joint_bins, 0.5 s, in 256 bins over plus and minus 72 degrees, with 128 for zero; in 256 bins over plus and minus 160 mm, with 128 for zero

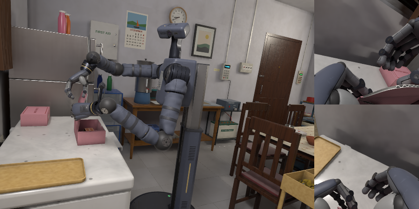R joints 87 -1 -77 74 68 -71 63, 555 183 1093, -23 27 -94, 93 33 -14, 34, tips 15 24 124, 21 73 125, 4 73 125, -13 74 122, -27 76 109. L joints 7 14 11 116 54 -64 41, 548 190 1018, 27 -87 -42, -95 -30 0, 4, tips 15 -27 124, 22 -44 123, 5 -46 124, -12 -49 120, -27 -49 109. Torso joints 742. Base. Camera 313 1218 1281, -15 -97 -19, -99 13 10

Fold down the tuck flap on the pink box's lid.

124 134 126 144 123 127 138 114 128 124 128 128 128 128 128 128 128 128 128 128 128 128 128 128 128 128 128 128 128 128 0 130 128 128 128 126 130 128 128 128 128 128 128 129 129 127 128 128 128 128
